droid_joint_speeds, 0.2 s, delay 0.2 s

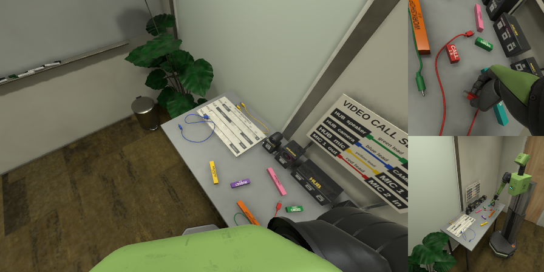R joints -60 38 92 -23 59, 13 -411 15, -34 5 -94, 84 -43 -33, 10, tips 15 34 124, 23 59 125, 6 59 125, -10 41 60. Torso joints 931. Base. Head -9 57. Camera 119 -10 845, 53 -8 -84, -15 -99 0

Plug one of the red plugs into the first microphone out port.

[-0.17, 0.20, 0.36, -0.41, 0.23, 1.00, -0.002, 0.010, -0.001, 0.001, -0.005, -0.002, 0.001, -0.008, -0.003, 0.000, 0.000, 0.000, 0.000, 0.000, 0.000, 0.00, 0.00, 0.00]
